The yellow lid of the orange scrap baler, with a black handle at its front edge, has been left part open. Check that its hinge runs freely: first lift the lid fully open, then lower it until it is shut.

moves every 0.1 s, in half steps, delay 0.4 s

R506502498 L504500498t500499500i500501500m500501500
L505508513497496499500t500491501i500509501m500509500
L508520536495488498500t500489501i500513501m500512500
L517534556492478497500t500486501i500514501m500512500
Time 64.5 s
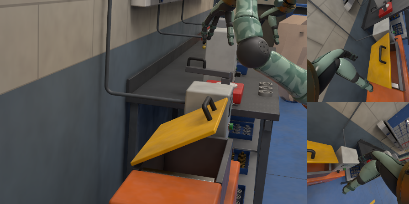C515 R595545640500600500447500585080t513490603i518589604m503590605e660521613 L548539573500600500553500415080t513510603i518411604m503411605e562539521

L526548574493472499500t500488500i500512500m500512500
L537556578494468502500t500495500i500502500m500502500
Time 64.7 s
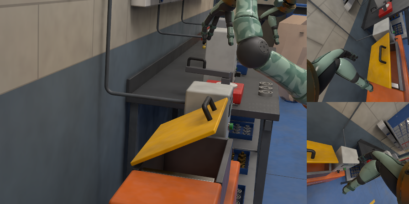C515 R595545640501600500447500585080t513490603i518589604m503590605e660521613 L548539573500600500553500415080t513509604i518412605m503411605e562539521

R506500500 L547560567499466507500t501481498i500511499m500507499
L553562554504466514500t500498500i500500499m500502500
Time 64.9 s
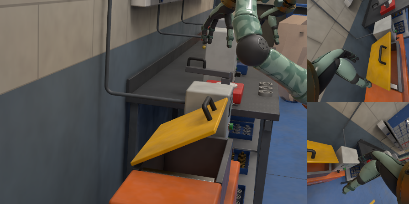C515 R594545640501600500447500585080t513490603i518589604m503590605e660521613 L548542578501600497558497419068t513501604i518422605m503420605e561538522

L554562542508470518500t501483498i500511499m500508499e506484545
L551560533509472522500t499505500i500498500m500502500
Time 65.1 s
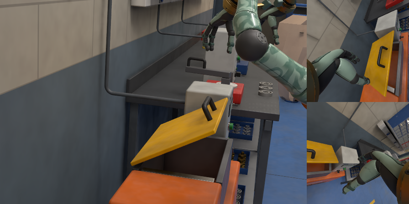C515 R594545640501600500447500585080t513490603i518589604m503590605e660521613 L551548587502600494567494426054t513494605i518429606m504426605e561536526

L545560529510474524500
L538562528513478525500
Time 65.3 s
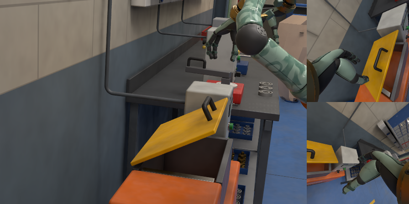C515 R595545640501600500447501585080t513490603i518589604m503590605e660521613 L556555594499600493577496436044t513487604i518432605m504428605e562533531

L528564525513480527500
L514564524514484524500
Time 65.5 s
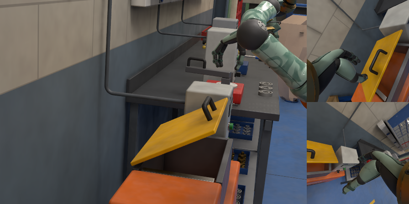C515 R595545640501600500447500585080t513490603i518589604m503590605e660521613 L562562599491600495583505445037t513483604i518435605m504431605e563531535

L502560525514488522500
L491552521512490519500e519510561
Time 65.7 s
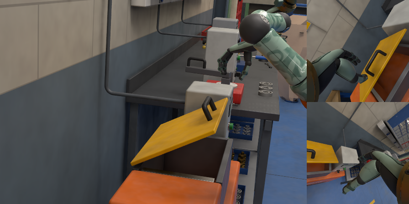C515 R595545640501600500447500585080t513490603i518589604m503590605e660521613 L566569602481598498587515454043t513488604i518432605m504431605e565528542

L487540516511494515500
L490524508506498508500
